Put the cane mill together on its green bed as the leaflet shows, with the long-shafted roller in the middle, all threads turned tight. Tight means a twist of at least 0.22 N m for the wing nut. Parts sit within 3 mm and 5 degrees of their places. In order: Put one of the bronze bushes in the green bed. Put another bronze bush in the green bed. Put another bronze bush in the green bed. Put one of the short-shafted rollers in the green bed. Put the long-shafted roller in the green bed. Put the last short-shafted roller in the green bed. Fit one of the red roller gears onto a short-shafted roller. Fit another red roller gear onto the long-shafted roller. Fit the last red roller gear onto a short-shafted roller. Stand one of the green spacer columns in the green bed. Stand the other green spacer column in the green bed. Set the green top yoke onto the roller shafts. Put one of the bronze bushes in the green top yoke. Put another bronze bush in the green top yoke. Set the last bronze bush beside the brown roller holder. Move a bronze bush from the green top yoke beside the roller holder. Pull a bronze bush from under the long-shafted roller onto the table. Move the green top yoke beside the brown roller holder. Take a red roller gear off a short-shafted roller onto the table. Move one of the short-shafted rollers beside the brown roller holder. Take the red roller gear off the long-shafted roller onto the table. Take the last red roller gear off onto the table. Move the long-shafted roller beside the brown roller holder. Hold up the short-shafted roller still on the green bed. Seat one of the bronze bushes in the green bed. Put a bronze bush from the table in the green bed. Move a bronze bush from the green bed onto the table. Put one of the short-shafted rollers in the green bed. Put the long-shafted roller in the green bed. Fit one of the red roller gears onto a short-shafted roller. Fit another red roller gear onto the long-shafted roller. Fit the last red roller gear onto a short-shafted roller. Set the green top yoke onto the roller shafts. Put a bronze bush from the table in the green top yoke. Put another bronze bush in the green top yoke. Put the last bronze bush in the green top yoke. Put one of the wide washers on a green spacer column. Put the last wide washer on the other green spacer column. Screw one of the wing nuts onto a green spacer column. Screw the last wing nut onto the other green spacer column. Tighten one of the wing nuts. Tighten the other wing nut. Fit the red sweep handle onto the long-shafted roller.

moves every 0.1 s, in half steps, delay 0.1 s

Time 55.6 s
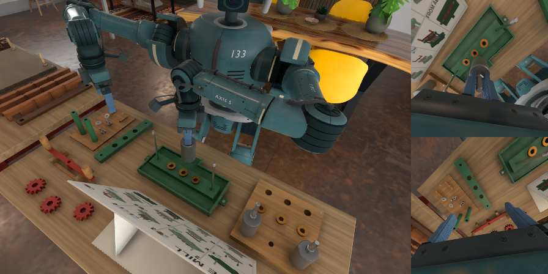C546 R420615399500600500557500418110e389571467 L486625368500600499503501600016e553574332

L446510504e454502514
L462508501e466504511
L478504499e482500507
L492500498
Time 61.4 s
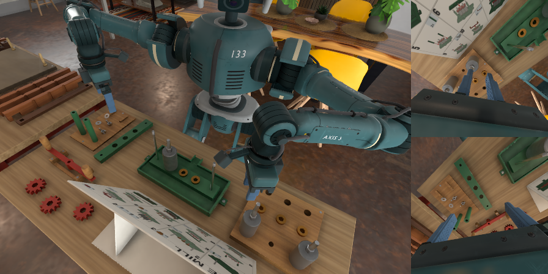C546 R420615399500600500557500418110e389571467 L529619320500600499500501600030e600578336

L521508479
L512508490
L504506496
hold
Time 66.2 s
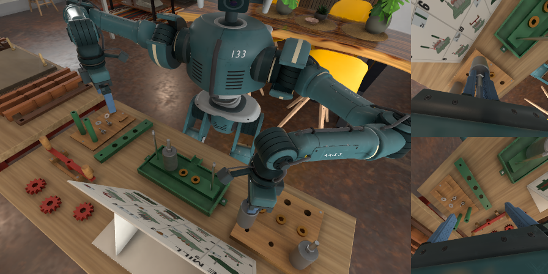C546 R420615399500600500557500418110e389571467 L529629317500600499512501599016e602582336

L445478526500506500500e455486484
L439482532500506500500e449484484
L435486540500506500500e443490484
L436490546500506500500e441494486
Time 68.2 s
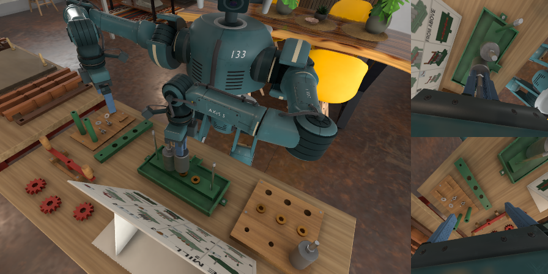C546 R420615399500600500557500418110e389571467 L483630361500600499529501596016e553580331

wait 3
L502494502
L504496504
L506498504
L504500502498500502500
L502502502
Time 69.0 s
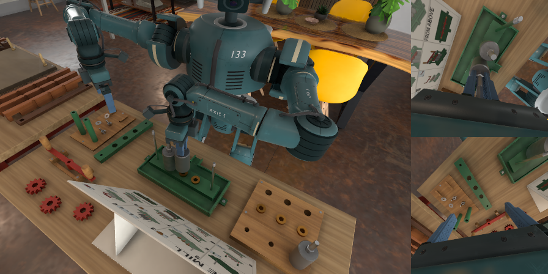C546 R420615399500600500557500418110e389571467 L484631362500600499529501596016e553580331

L502502502500496500500
L500502502500486500500
L500500500500476500500
L500500500500472500500
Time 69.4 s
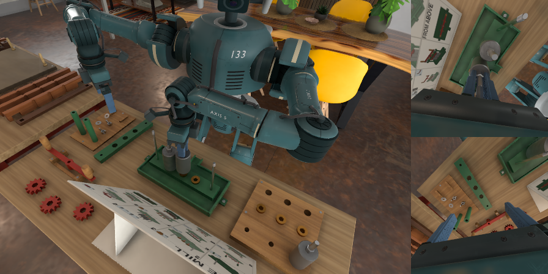C546 R420615399500600500557500418110e389571467 L484633362499600499525501597016e554581331

L500500500500474500500
L500500502500482500500
L500502502500492500500
L500504502
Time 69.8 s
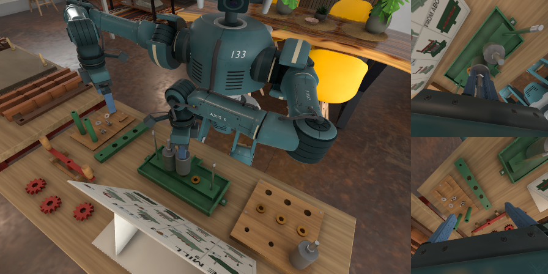C546 R420615399500600500557500418110e389571467 L484635362500600499507501600016e553582331

L500504500
L500502500500500500500
L500502500
L500502502
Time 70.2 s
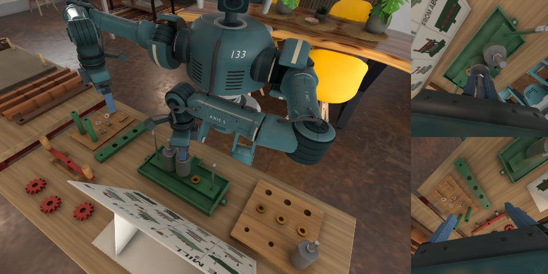C546 R420615399500600500557500418110e389571467 L484637362500600499506501600016e553583331

L500502502
hold
hold
L500494500
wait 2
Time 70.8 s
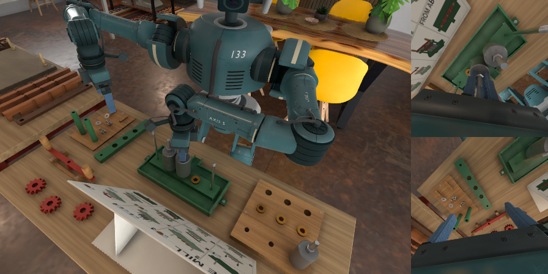C546 R420615399500600500557500418110e389571467 L484638362500600499506501600016e553584331

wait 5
L500500500500500500511
hold
hold
hold
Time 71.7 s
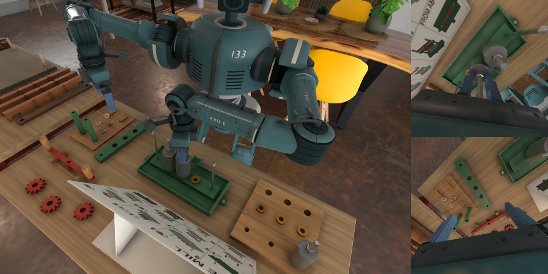C546 R420615399500600500557500418110e389571467 L484638362499600499506501600027e553584331

L502498502
L502490502
L500476500
L500454498
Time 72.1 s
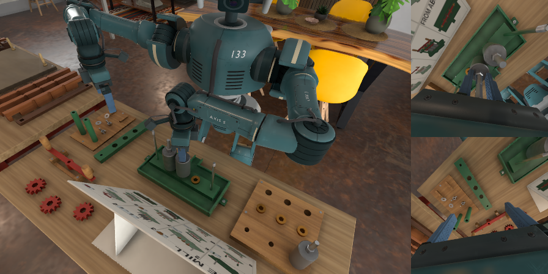C546 R420615399500600500557500418110e389571467 L484636362500600499506501600027e553583331

L500438500
L500432500
L502436500500500500503
L504452498
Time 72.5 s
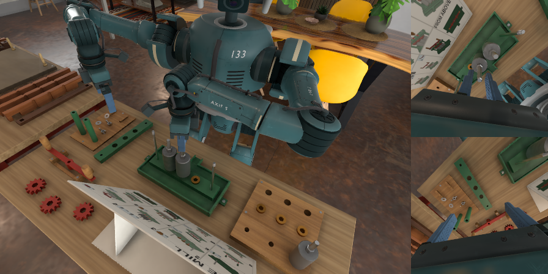C546 R420615399500600500557500418110e389571467 L484623362500600499506501600027e553577331

L508468494
L519480483
L531486475
L543490466
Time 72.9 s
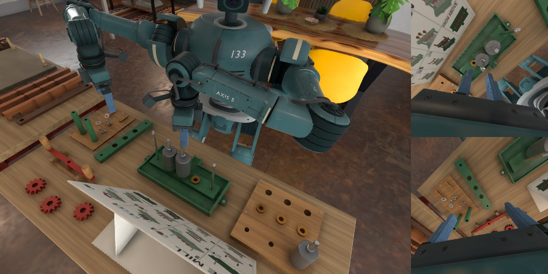C546 R420615399500600500557500418110e389571467 L487617359499600499506501600030e556574331

L552494456e566500494
L564500446500498500500e582506495
L572502439e590512499
L578504437e590514505
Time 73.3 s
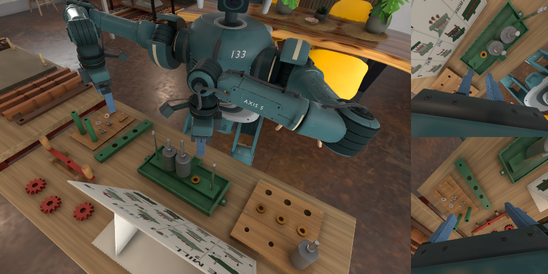C546 R420615399500600500557500418110e389571467 L500616349499600499505501600030e570574330

L580508435e590516511
L580510435e589512517
L580510435e583514521
L580510433e579514525
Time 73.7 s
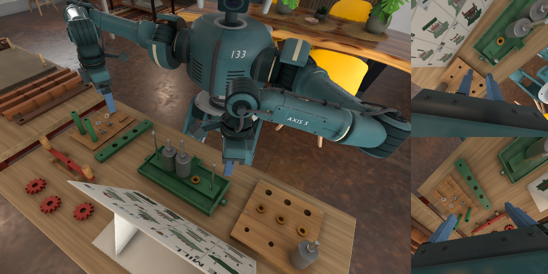C546 R420615399500600500557500418110e389571467 L519618333499600499505501600030e594578334

L580512433500498500500
L580514435
L580514435
L578514435
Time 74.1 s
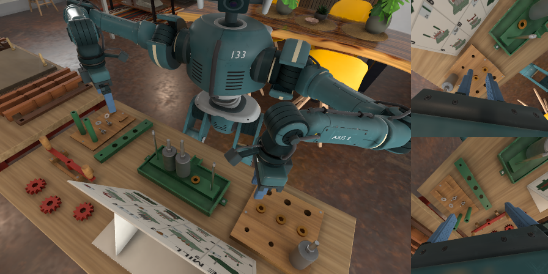C546 R420615399500600500557500418110e389571467 L535620321499600500504501600030e605581338

L578514435
L578516435498498498500
L578516437
L572518441e525500519
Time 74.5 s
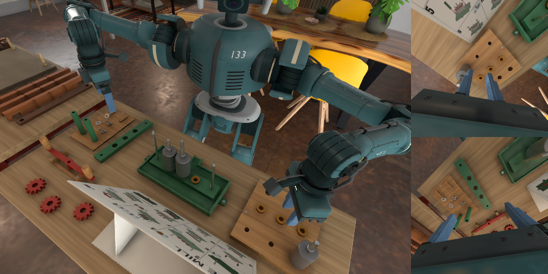C546 R420615399500600500557500418110e389571467 L552623307499600499503501600030e615583344

L562516448
L545514462
L529514477
L516510487
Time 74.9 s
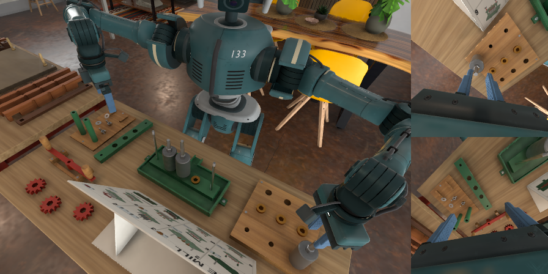C546 R420615399500600500557500418110e389571467 L563627297499600499503501600030e619584347

L508508494
hold
hold
hold
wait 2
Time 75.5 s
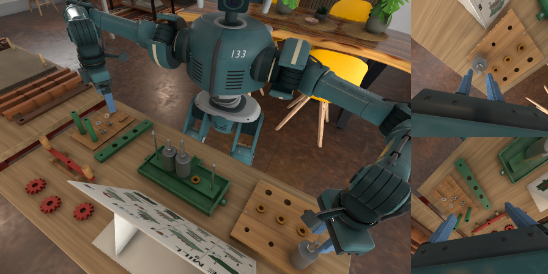C546 R420615399500600500557500418110e389571467 L565628296500600499503501600030e619585348

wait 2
L500504500500508500500
L498512500502516500500
L498528500502514500500
L498540500500510500500
